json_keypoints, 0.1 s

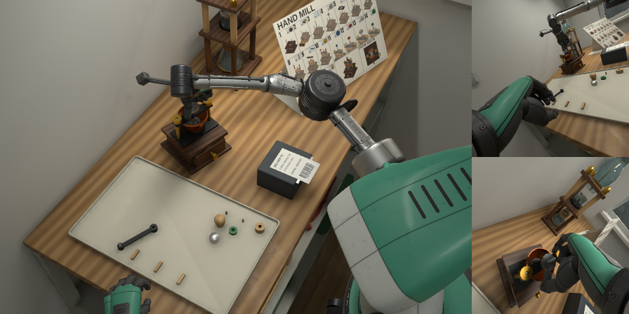R 618 -429 1022, 0 -1 -100, 6 -100 1, 26, tips 16 18 106, 17 75 108, 7 44 74, -10 40 65, -22 39 59. L 564 85 968, 1 -55 -83, -41 76 -51, 16, tips 15 -32 124, 21 -62 125, 4 -62 125, -13 -63 122, -28 -65 109. Base. Camera 256 473 2004, 16 -61 -78, -97 -25 -1
{"right": {"points": [617.7, -427.6, 1141.8, 616.6, -406.1, 1021.6, 619.5, -451.9, 1022.1], "thumb": [16.1, 18.5, 106.3], "index": [16.8, 75.1, 107.8], "middle": [6.5, 43.8, 73.8], "ring": [-10.3, 40.4, 65.2], "little": [-21.7, 39.2, 59.3]}, "left": {"points": [563.6, 151.8, 1068.2, 557.2, 99.0, 959.2, 571.7, 71.9, 977.2], "thumb": [15.3, -31.6, 124.3], "index": [21.0, -62.3, 125.0], "middle": [3.8, -62.1, 125.3], "ring": [-12.6, -62.6, 121.6], "little": [-27.8, -65.0, 109.2]}, "base": [0.0, 0.0, 0.000]}

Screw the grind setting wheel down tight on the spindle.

{"right": {"points": [618.2, -429.2, 1140.8, 606.8, -410.6, 1020.6, 631.3, -449.8, 1021.1], "thumb": [15.7, 18.1, 106.3], "index": [16.7, 75.2, 107.7], "middle": [6.5, 43.9, 74.0], "ring": [-10.3, 40.4, 65.7], "little": [-21.5, 39.1, 59.6]}, "left": {"points": [563.4, 151.3, 1067.7, 557.0, 98.7, 958.5, 571.5, 71.5, 976.7], "thumb": [15.4, -31.4, 124.3], "index": [21.0, -62.4, 124.8], "middle": [3.9, -62.6, 125.0], "ring": [-12.6, -63.1, 121.7], "little": [-27.8, -64.2, 109.2]}, "base": [0.0, 0.1, 0.000]}
